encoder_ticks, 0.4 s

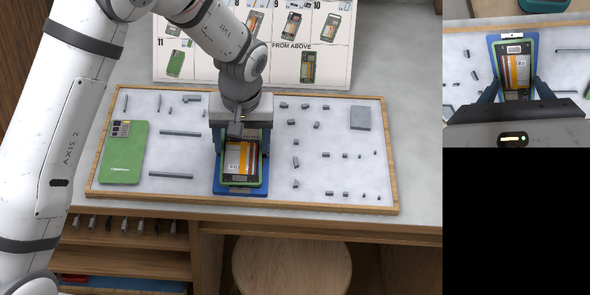R joints 24 35 109 4 32 -36, 542 -211 50, 8 0 -100, -15 99 -1, 75. Torso joints 535. Base. Camera -281 -346 912, 68 14 -72, 19 -98 -1
2326,2448,3288,2088,2408,1638,75,535,0,0,2048

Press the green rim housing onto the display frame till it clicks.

2324,2460,3259,2065,2453,1684,65,535,0,0,2048
